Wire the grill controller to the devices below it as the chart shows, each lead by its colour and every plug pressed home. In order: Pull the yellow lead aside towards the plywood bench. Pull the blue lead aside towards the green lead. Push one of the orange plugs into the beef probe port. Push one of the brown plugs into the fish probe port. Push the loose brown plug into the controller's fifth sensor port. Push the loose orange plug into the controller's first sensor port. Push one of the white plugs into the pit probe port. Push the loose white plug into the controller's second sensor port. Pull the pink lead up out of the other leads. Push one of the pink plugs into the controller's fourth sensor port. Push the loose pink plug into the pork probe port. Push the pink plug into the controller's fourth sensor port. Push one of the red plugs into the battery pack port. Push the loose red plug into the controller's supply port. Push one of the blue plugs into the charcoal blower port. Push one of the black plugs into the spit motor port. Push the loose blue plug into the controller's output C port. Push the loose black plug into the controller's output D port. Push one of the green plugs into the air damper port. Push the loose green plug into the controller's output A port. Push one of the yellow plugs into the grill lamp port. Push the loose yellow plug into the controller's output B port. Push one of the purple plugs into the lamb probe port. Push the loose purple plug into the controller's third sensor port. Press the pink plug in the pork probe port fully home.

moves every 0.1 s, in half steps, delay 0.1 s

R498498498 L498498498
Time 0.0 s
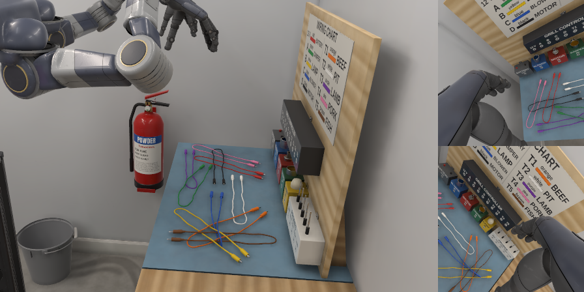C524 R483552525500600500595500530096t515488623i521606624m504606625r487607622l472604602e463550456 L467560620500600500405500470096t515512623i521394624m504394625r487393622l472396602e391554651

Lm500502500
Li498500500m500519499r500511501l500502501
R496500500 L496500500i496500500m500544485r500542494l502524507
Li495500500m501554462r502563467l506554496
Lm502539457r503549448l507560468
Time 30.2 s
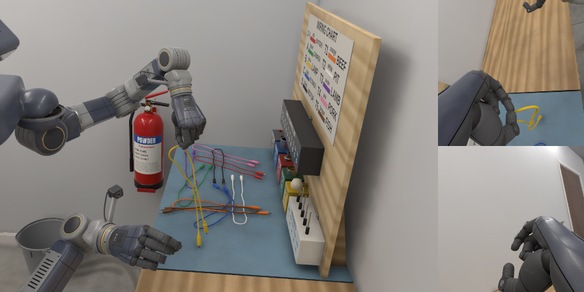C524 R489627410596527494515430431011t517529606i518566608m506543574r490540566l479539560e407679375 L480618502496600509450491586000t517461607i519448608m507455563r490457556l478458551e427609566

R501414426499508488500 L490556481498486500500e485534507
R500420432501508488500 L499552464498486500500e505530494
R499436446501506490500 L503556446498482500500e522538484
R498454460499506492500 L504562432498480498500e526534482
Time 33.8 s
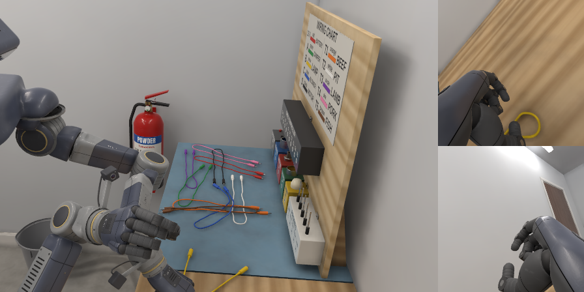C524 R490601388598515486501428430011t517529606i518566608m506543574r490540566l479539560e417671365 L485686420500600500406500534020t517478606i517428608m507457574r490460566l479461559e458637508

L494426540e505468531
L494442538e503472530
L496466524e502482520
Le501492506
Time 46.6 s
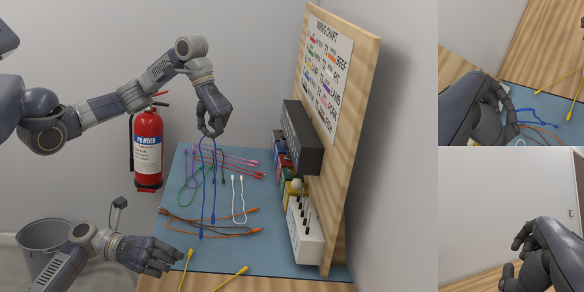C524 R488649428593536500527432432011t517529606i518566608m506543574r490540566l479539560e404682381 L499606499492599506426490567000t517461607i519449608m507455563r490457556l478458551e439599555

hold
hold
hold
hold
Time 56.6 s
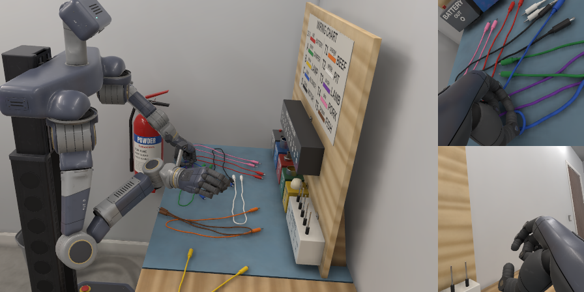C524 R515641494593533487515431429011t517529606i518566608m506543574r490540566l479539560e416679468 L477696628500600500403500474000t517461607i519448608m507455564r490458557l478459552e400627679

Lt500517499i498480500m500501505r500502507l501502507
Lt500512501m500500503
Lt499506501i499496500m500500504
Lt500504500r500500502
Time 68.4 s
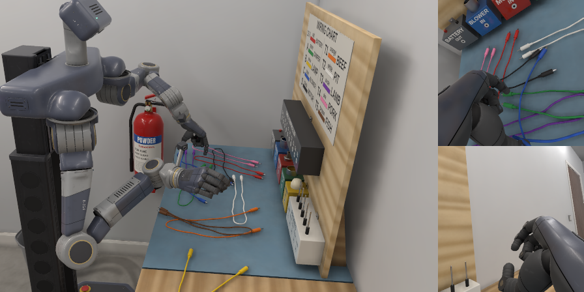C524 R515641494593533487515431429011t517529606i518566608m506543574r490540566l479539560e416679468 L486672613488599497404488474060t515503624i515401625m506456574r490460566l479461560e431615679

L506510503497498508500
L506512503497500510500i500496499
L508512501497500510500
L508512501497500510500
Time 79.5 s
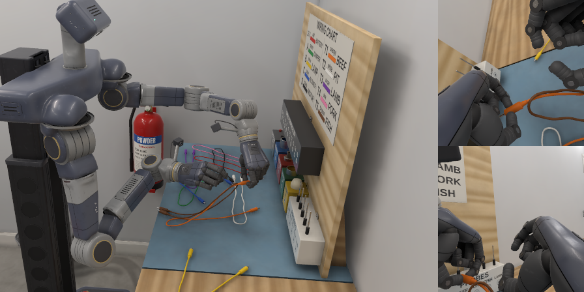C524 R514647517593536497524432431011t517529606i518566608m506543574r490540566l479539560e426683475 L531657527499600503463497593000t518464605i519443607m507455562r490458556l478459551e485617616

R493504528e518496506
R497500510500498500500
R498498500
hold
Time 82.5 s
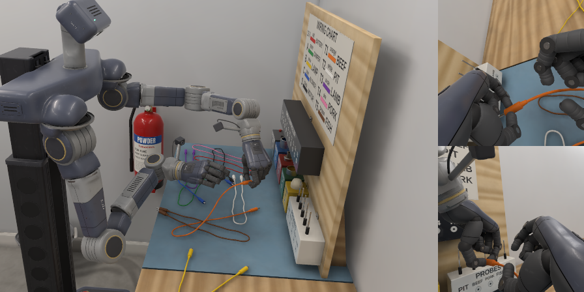C524 R516650524594535500526433430011t517529606i518566608m506543574r490540566l479539560e431682477 L533656526499600503463496593000t518464605i519443607m507455562r490458556l478459551e486617614

R542516498509500493500e527490494 Lt502486493i503515491r500499499l500499500
R538516498
R528514497502500498500
R518510496
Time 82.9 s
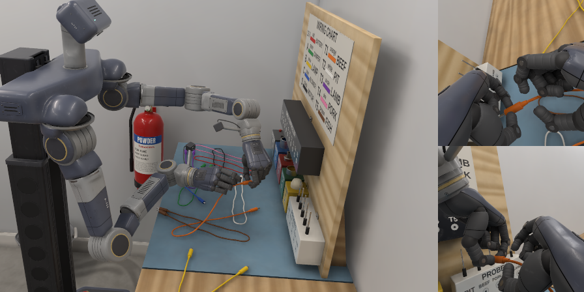C524 R526654523595532502523435427011t517529606i518566608m506543574r490540566l479539560e436680477 L533656526499600503463496593000t518464605i519443607m507455562r490457556l478458551e486617614

R508506497
R500502498
hold
Rt500504500i500496500
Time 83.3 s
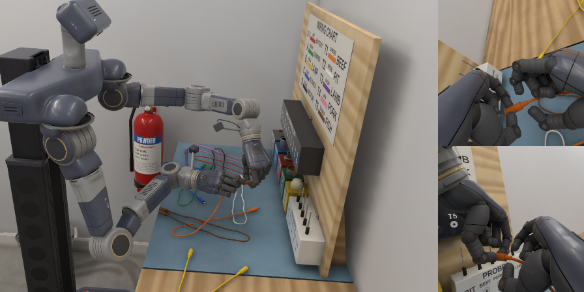C524 R528655523595531502523436427011t517529606i518566608m506543574r490540566l479539560e436680476 L533656526499600503463496593000t518464605i519444607m507455562r490457556l478458551e486617614

Rt500505500i500495500
Ri500495500
Ri500495500
Rt500501500i500495500
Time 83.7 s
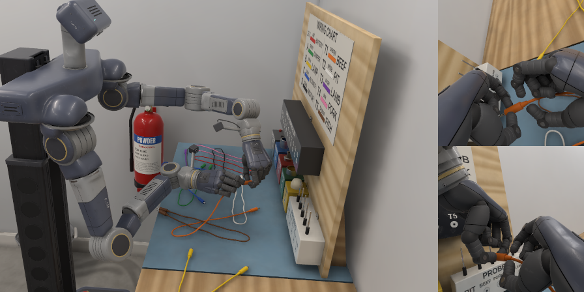C524 R528655523595531502523436427003t517533606i518560608m506543574r490540566l479539560e436680476 L533656526499600503463496593000t518464605i519444607m507455562r490457556l478458551e486617614

Rt500501500i501495500
Rt500503500i501495500
Rt500503500i501495500
Rt500503500i500495499
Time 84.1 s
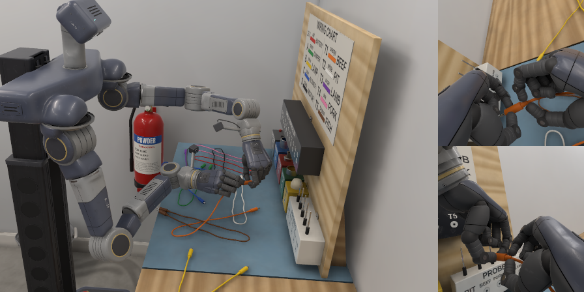C524 R528655523595531502523436427000t517535607i519555608m506543574r490540566l479539560e436680476 L533656526499600503463496593000t518464605i519444607m507455562r490457556l478458551e486617614

Rt500502499i500497498
Rt501509494i502490493m500500498r500500498l500500498
Rt503516490i504484489m500500497r500500497
Rt503518489i504482487m500500497l501500497 Lt502489495i502511493
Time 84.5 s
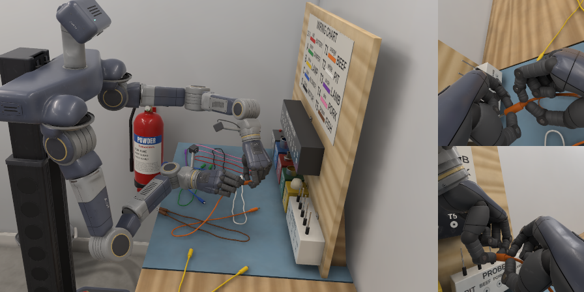C524 R528655523595531502523436427000t517537606i519553608m507544573r490540565l479539559e436680476 L533656526499600503463496593000t518464605i519444607m507455562r490457556l478458551e486617614

Rm500500497r500500497 Lt501496499i501504498
Rt503518489m500500497r500500497l501501497 Lt500501500i500499500
Rm500500497r500500497 Lt500502500i500498500
Rm500500497r500500497l500500498 Lt500503500i500497499
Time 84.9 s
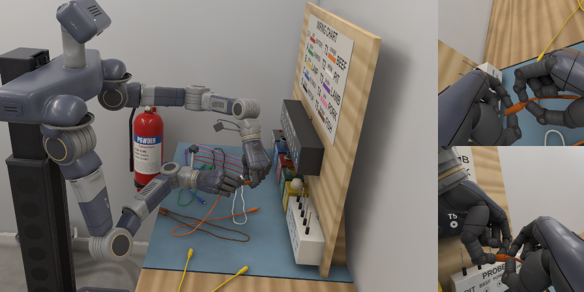C524 R528655523595531502523436427000t517537606i519553609m507544570r491540561l479540555e436680476 L533656526499600503463496593002t518466606i519442608m507455562r490457556l478458551e486617614

Ri504482486m500500497r500500497l500500498 Lt500504500i500496499
Lt500505499i499495500m500501505r500502504l501502503
Rm500500497r499501498l500501498 Lt500504500i499496501m500502507r500501503l500501503
L498496502t500501500m500501508r500502506l500501504
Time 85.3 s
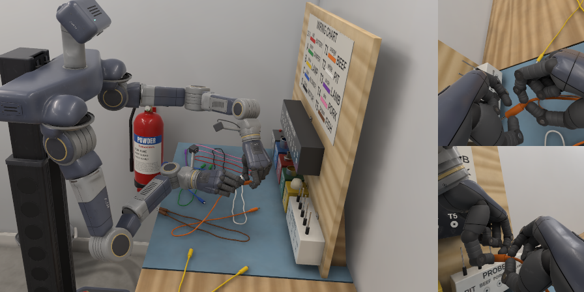C524 R528655523595531502523436427000t517537606i519553609m507544567r491540558l479540553e436680476 L533656526499600503463496593009t518471606i518437607m507456565r490459558l478459552e486617614

Rt503519488m500500497l500501498 L498480502m500500506r500501504l500501502
R498500500m500501498r500501499 L498462504m500500504l501502504
R500510498504502500500 L499446514m499500503r500500502e499470506
R502526496506506501500 L499440528r500500502l501501503e499466510
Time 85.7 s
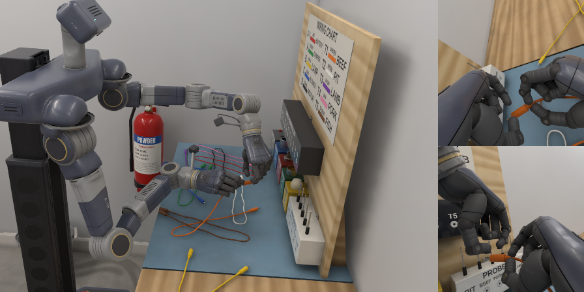C524 R528655523595531502523436427000t517537606i519553609m507545563r490541557l478541551e436680476 L533651527499600503463496593010t518471606i518436608m507457573r490460562l478461557e486615614

R507544493510512501500r500502499 L500444542m500500501r500500502e494474524
R513558491516516503500 L499456554r500500502e491484531
R521566490520520504500 L499472552r500500502l500499501e489494533
R529570491524524504500 L498484542e492496525
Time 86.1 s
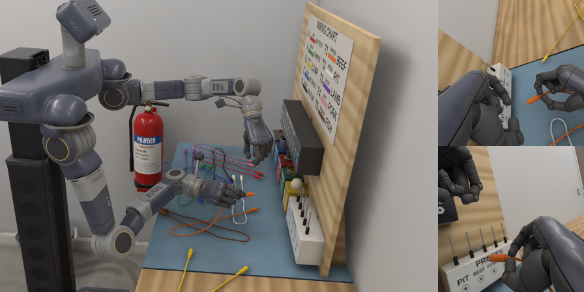C524 R530666521594533496516444419000t517537606i519553609m507545563r490543556l478541551e437680479 L534640536499600503463497593010t518471606i518436608m506457574r490460565l479462559e485609620

R537564491526526504500 L498492524
R541554492526524506500
R545542494526524506500
R547530496524524506500e558472548 L498498498
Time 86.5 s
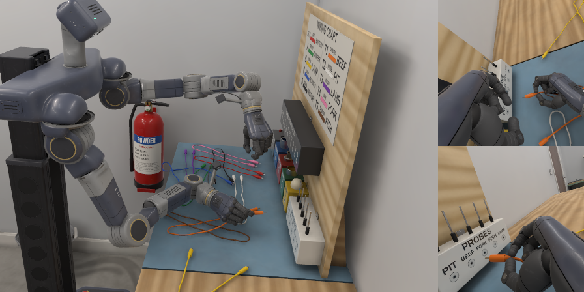C524 R539680518591538485501461408000t517537606i519553609m507545563r490543556l478541551e446676487 L534639541499600503463497593010t518471606i518436608m506457574r490460566l479461560e483609624

R546520498520520506500
R546512498516516503500
R540504500510508503500
R532502499504502502500
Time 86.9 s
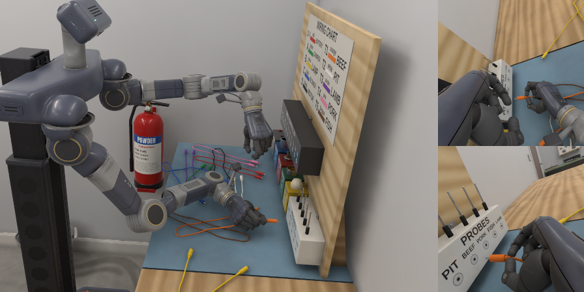C524 R550684518588542478488473404000t517537606i519553609m507545563r490543556l478541551e457670497 L534639541499600503463496593010t518471606i518436608m506457574r490460566l479461560e483609623

R516500497
hold
R498498498
hold
hold
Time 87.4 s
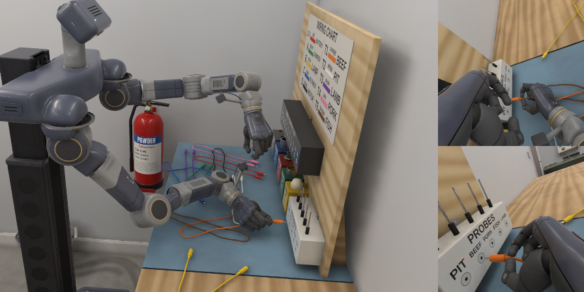C524 R553685518587543478488474404000t517537606i519553609m507545563r490543556l478541551e459667499 L534639541499600503463496593010t518471606i518436608m506457574r490460566l479461560e483609623

hold
R502498498
R506496499
R508498499
R508500497
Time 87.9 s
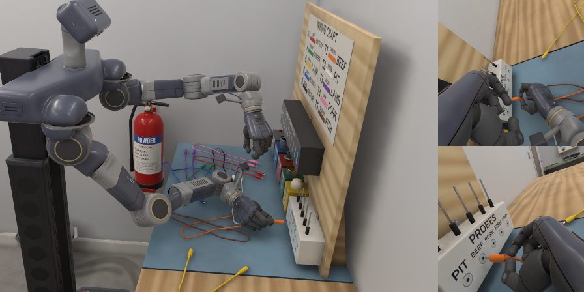C524 R555685518587543478488474404000t517537606i519553609m507545563r490543556l478541551e460666500 L534639541499600503463496593010t518471606i518436608m506457574r490460566l479461560e483609623

R506498497
R504498498
R502498498
R500498498
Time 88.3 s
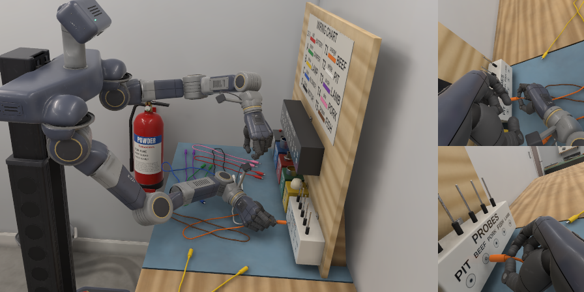C524 R556685517587543478488474404000t517537606i519553609m507545563r490543556l478541551e461666500 L534639541499600503463496593010t518471606i518436608m506457574r490460566l479461560e483609623

R502498498
R506498499
R508498499
R508498499
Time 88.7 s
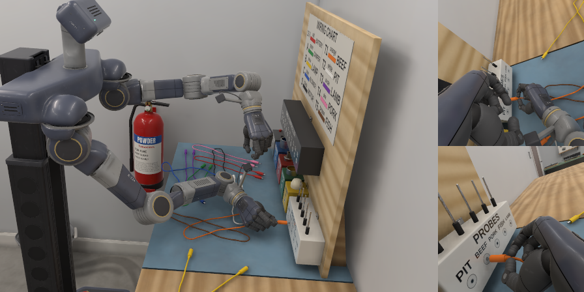C524 R557685517587543478488474404000t517537606i519553609m507545563r490543556l478541551e461665501 L534639541499600503463496593010t518471606i518436608m506457574r490460566l479461560e483609623

hold
hold
hold
R508498499
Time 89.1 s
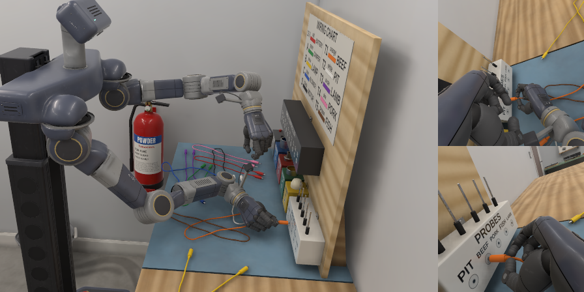C524 R558685517587543478488474404000t517537606i519553609m507545563r490543556l478541551e462665501 L534639541499600503463496593010t518471606i518436608m506457574r490460566l479461560e483609623

R514498499
R516498501
R520498500
R524498500
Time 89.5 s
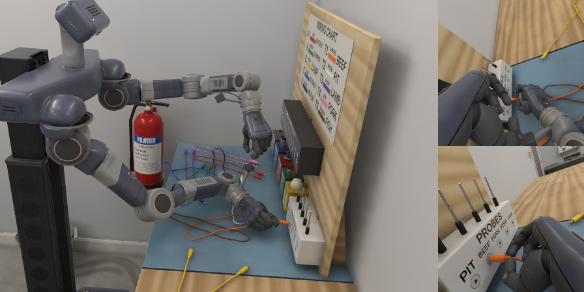C524 R559685517587543478488474404000t517537606i519553608m507545563r490543556l478541551e462664502 L533638541499600503463496593010t518471606i518436608m506457574r490460566l479461560e483609623

R522500500
R520498500
hold
hold
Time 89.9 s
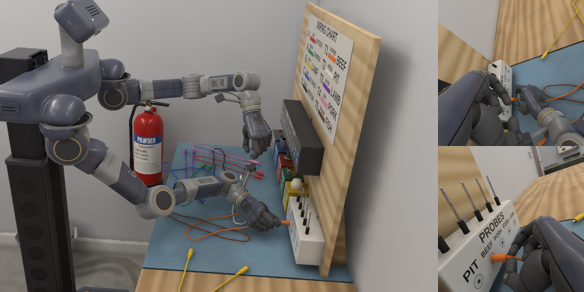C524 R560685517587543477488474404000t516537605i519554608m507545563r490543556l478541551e463662504 L533638541499600503463497593010t518471606i518436608m506457574r490460566l479461560e483609623

R508498499t504517490i504481487
R496498498t503512494i503487492m500499502r500499502l500499501e501502488
R496498498t502501499i500500497m500500506r500499504l501499503
Rt501493501i499510499m500499509r500497507l501498507
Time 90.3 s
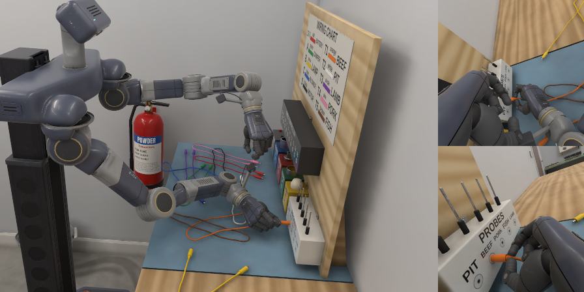C524 R560685517587543478489474404000t516537605i519554608m507545564r490542557l478541551e463663502 L534639541499600503463496593010t518471606i518436608m506457574r490460566l479461560e483609623

Rt502491502i499511500m499499508r500498508l500499505
R494494499i499510501m499500506r500499507
R488488503t500497500i499503500m499500504l500500502
R479482506498500500500m500500504r500500503
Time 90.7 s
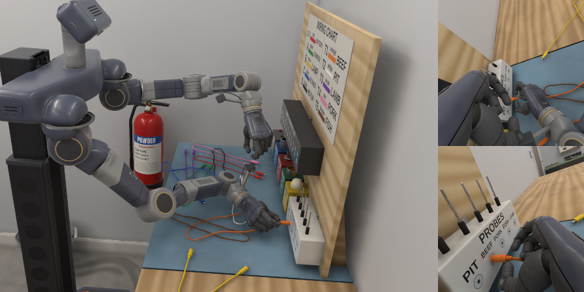C524 R559684517587543478488474404010t518529607i518565608m506544573r490540566l478539557e463663502 L534639541499600503463496593010t518471606i518436608m506457574r490460566l479461560e483609623

R475478510488504499500i500499500m500500501
R473476514476508500500r499500500l500500501
R466470517464508501500m500500499r500500499
R460462514455506504500r500500498
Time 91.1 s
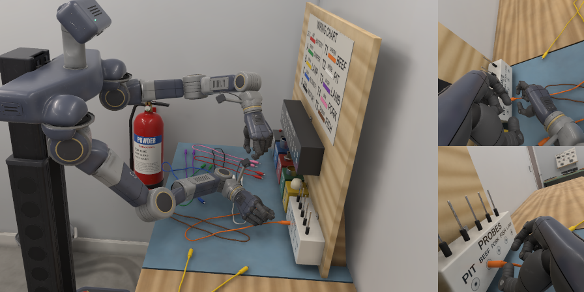C524 R554679520586540469485462409010t517529606i518565608m506543575r490540568l478539559e462663503 L534639541499600503463496593010t518471606i518436608m506457574r490460566l479461560e483609623

R450448501451502506500
R439438486455496506500e475532447
R435436460467492505500e446556431
R437434438478490504500e420564428 L494500497500502500500
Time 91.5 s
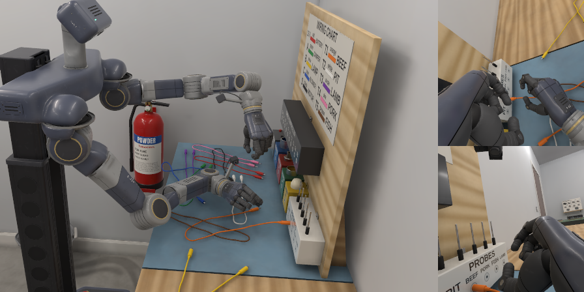C524 R541666517585532458490432428010t517529606i518565608m506543575r490540566l478539559e456670494 L534639541499600503463496593010t518471606i518436608m506457574r490460566l479461560e483609623

R445436419486488501500 L478508498500508500500
R450440409492486499500 L456520498500514500500
R453444405498486500500 L432534498500522500500e490526525
R455446403500486500500t500499500i500501500 L414544498500528500500e487532527
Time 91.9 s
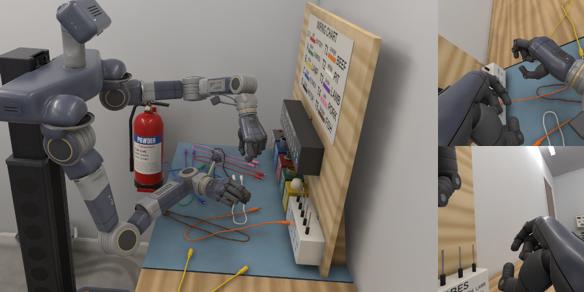C524 R531654502588531464497427432010t517529606i518565608m506543575r490540566l478539559e440679483 L527642540499600503471497596010t518471606i518436608m506457574r490460566l479461560e483611625

R457450400502486498500 L404552497500532500500e483542531
R461452398504486498500 L398556497500534500500e484544525
R465456402504488498500 L398558497500536500500e482548522
R468462411504490498500 L398562497498538500500e482548516
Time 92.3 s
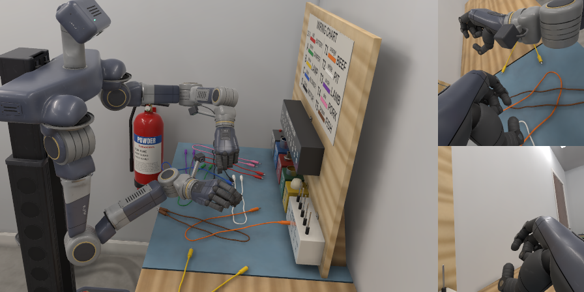C524 R523644480591532474505429430011t518528606i518566608m506543575r490540566l478539559e415686482 L506654540501600504495497600010t518471606i518436608m506457574r490460566l479461560e479619632

R475470425504492496500 L400566497498538502500
R479476444504494496500 L406568497498538502500
R487486469502496498500 L418566498498534502500
R493494489 L432564500498530502500e484540501
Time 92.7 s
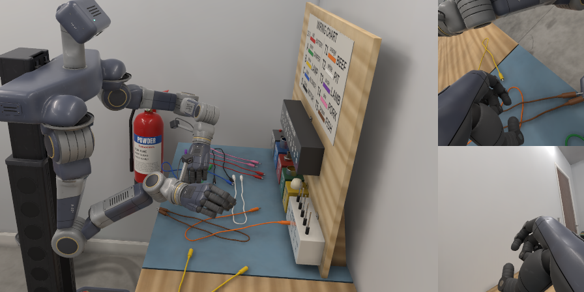C524 R518638466593532481509431428011t517528606i518566608m506543575r490540566l478539559e404687492 L483670539501600501527498596010t518471606i518436608m506457574r490460566l479461560e474634636

L454556500498522502500e488530499
L474546500500514502500
L488526499
L496508500500502500500
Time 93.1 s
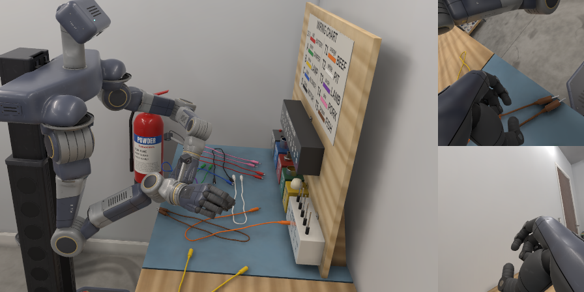C524 R518638465593532481509431428011t518528606i518566608m506543575r490540566l478539559e404687492 L477680539500600501538499593010t518471606i518436608m506457574r490460566l479461560e472638636

hold
hold
L496504504500492500500t500499500i500501500
L491510505500486500500t500496499i500504498m500500499r500500499l500500499
L487516507500480500500t500499500i500501500m500499500r500500499l500501500
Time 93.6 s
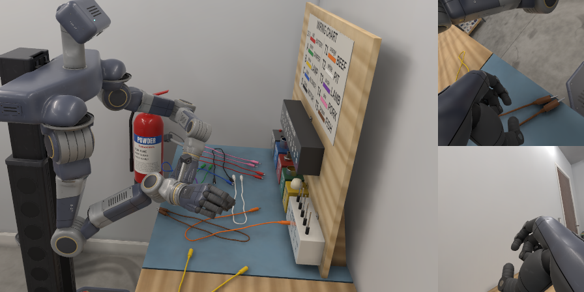C524 R518638465593532481509431428011t517528606i518566608m506543575r490540566l478539559e404687492 L477681539500600501536499593010t518471606i518436608m506457574r490460566l479461560e471639636

L485522507500474500500t500496499i500503499m500500499r500500498l500500499
L487526507498470500500t500501500i500500501m500500501r500500501l501500500
L489528505498470500500t500500501i500499501r500500501e474514522
L492536503500482498500l500500501
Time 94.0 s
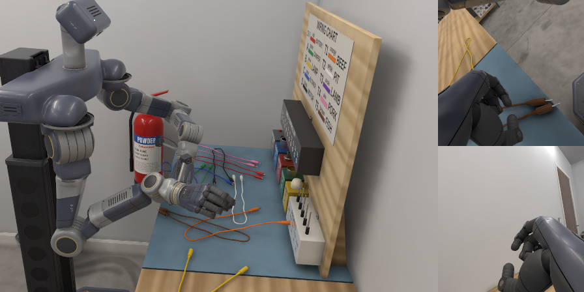C524 R518638465593532481509431428011t517528606i518566608m506543575r490540566l478539559e404687492 L474686541500600500518500598005t518468605i518439607m506457573r490460565l479461559e466643640

L492546503500494498500
L496542502500498500500
L498530500
L498518500
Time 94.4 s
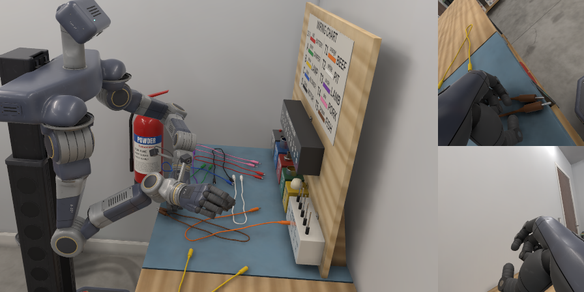C524 R518638465593532481509431428011t517528606i518566608m506543575r490540566l478539559e404687492 L473694541500600500509500600006t518468607i518437608m506457574r490460566l478461560e462647642

L498512500
hold
hold
Lt500496500i500504500
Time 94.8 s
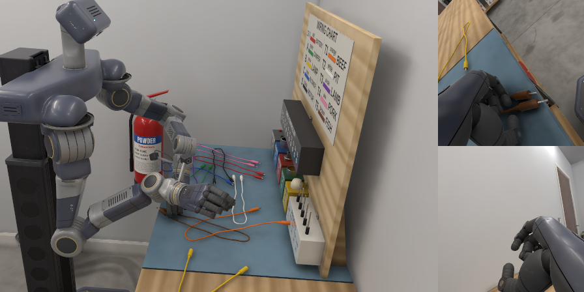C524 R518638465593532481509431428011t517528606i518566608m506543575r490540566l478539559e404687492 L473697541500600500509500600006t518468607i518437608m506457574r490460566l478461560e461648642

Lt500495500i500505500
Li501505500
Li501505500
Li501505500
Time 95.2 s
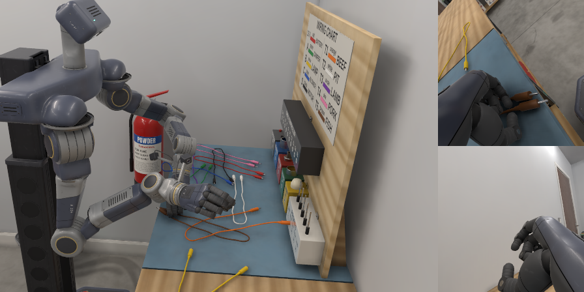C524 R518638465593532481509431428011t517528606i518566608m506543575r490540566l478539559e404687492 L473697541500600500510500600000t518464607i518441608m506457574r490460566l478461560e461648642

Lt500499500i500505500
Lt500498500i500505500
L500502502t500497500i501505499
Lt500496500i501506499
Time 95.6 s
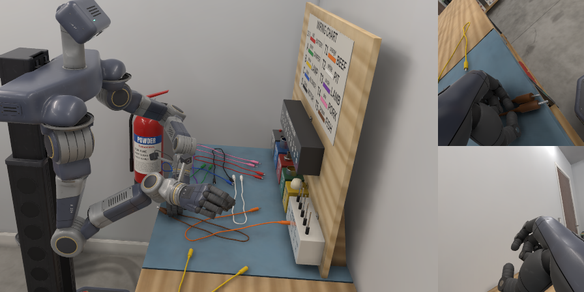C524 R518638465593532481509431428011t517528606i518566608m506543575r490540566l478539559e404687492 L473697541500600500510500600000t518463607i519446609m507457574r490460566l478461560e461648642

Lt500495499i500501499
Lt500495499
Lt500496497i501505497m500500499
Lt501491493i502512493m500500497r500500497l501500498
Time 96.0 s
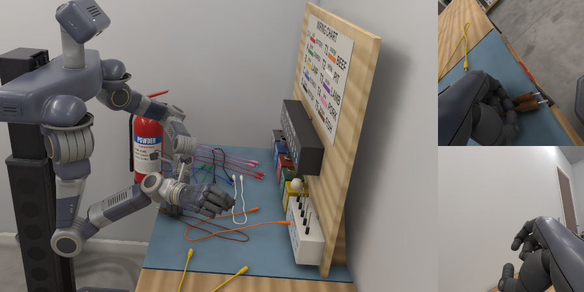C524 R517638465593532481509431428011t517528606i518566608m506543575r490540566l478539559e404687492 L473697541500600500510500600000t518460607i519446609m507457574r490460566l478461560e461648642

Lt502485489i504517488
L500500500t502483489i503517488m500500497r500500497l501500497
R498498500 L504494500m500500497r500500497
L516488501m500500497r500500497l501500497
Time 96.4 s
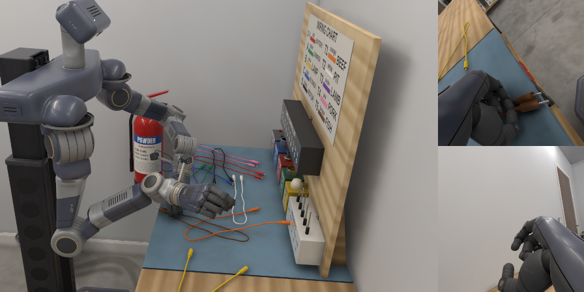C524 R518638465593532481509431428011t517528606i518566608m506543575r490540566l478539559e404687492 L473697541500600500510500600000t519460606i519448608m507457571r490460563l479461557e461648642

L530486501t501488492i503512492m500500497r500500497
L542488500t500492495i502508495m500500497r500500497l500500498
L546496500t500493496i502508496m500500497r500499497l500500498
L544502500m500500497l500500498e513492489
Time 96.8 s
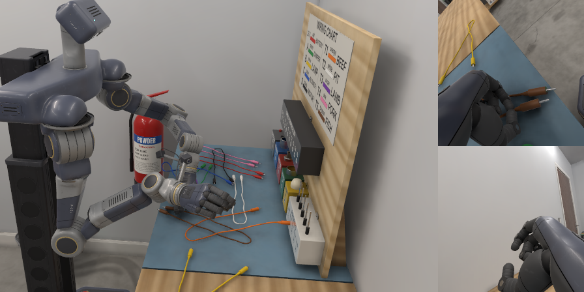C524 R518638465593532481509431428011t517528606i518566608m506543575r490540566l478539559e404687492 L480695541500600500510500600000t519460606i519448608m507456567r490460560l479461554e463647641

L534506501m500500497r500499498l500499498e511494491
L522510502e505500494
L510508501t500497497i501503497m500500501r500500501l500500501
Lt499505500i499492499m500500507r499499504l500500504
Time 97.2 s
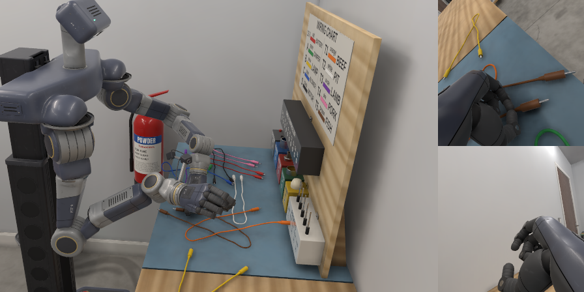C524 R518638465593532481509431428011t517528606i518566608m506543575r490540566l478539559e404687492 L487697542500600500510500600000t518461607i519448608m507456564r490459557l479460552e465646639

Lt499512501i498485499m500500506r500501505l500501504
L498498500t499512500i498485500m500500505
Li499491500r500500502l500500502
Li500498500m499500504r500500502
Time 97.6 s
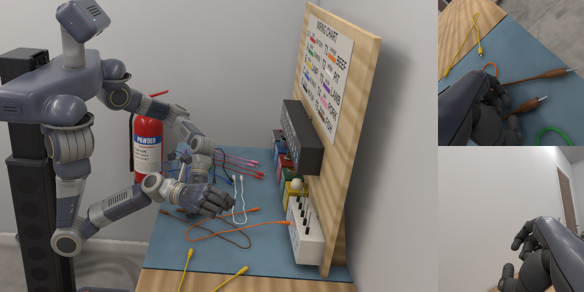C524 R518638465593532481509431428011t517528606i518566608m506543575r490540566l478539559e404687492 L488697542500600500510500600010t517471607i517435607m507457570r490460562l478461556e465646639

Lt500501500r500500502l500500502
L498496500r500500502
L498482500m500500501r500500502l501500502
L500464500r500500502
